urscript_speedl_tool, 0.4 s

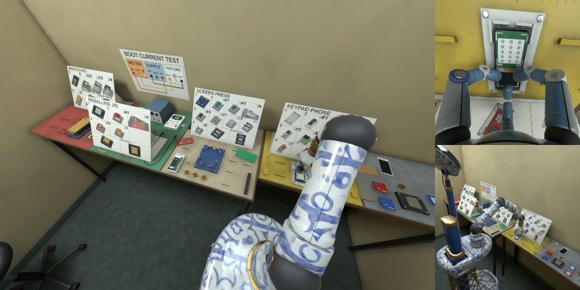R 457 708 420, 0 100 0, -72 0 70, 22, tips 0 -20 132, 16 10 132, -16 10 132. Base. Camera 727, 0 77 64, 100 0 0

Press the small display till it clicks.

speedl(in_tool([0.001, 0.001, 0.009, 0.00, 0.00, 0.00]), a=5)
rq_move(214)
set_thumb([0.000, 0.000, 0.000])
set_index([0.000, 0.000, 0.000])
set_middle([0.000, 0.000, 0.000])
set_base([0.000, 0.000, 0.000])
